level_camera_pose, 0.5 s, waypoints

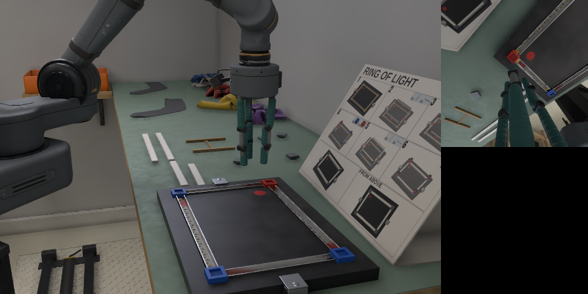R 71 301 892, 0 100 1, 22 1 -98, 35. Base. Camera 381, 0 30 95, 100 0 0
R518575473500600501522501402035 B500500500

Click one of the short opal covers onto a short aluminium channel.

R489579487500600501565500424035
